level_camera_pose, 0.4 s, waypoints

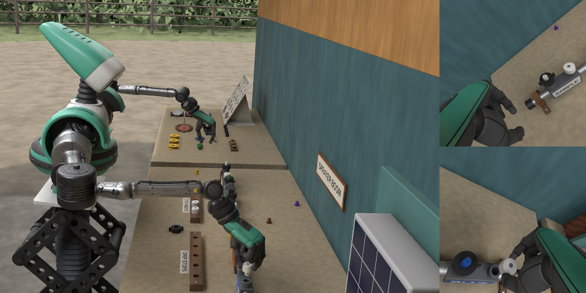R 102 667 1205, 0 100 1, 95 0 -33, 12, tips 15 28 124, 15 65 125, 7 45 62, -10 42 56, -22 42 51. L -33 606 2160, 0 100 1, -100 0 -6, 12, tips 15 -28 125, 15 -66 126, 7 -44 74, -10 -40 66, -22 -39 60. Base. Camera 1632, 1 28 96, 100 -4 0
R526667551500600501595500467012t500500500i500500500m500500500r500500500l500500500 L492651790500600501400500494012t500500500i500500500m500500500r500500500l500500500 B500500500

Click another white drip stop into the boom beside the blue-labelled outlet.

R525669552500600501595500468000t501519494i503483495m500499501r500499501 L492651790500600501400500494013r500499500
